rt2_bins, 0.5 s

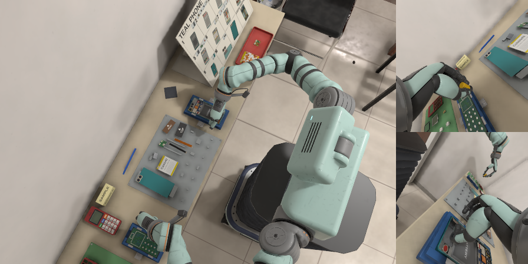R 428 -98 23, 1 21 -98, 4 98 21, 19, tips 14 17 89, 14 61 92, 5 36 63. L 473 336 121, 0 0 -100, -100 1 0, 5, tips 13 -30 105, 20 -49 106, 4 -47 105. Base. Camera 309 306 1257, 13 -26 -96, -91 -42 0

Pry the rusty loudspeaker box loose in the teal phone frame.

0 128 126 127 128 128 128 198 128 125 130 128 128 128 128 128 128 128 129 128 128 128 128 255 128 126 127 128 129 128 127 128 128 128 128 128
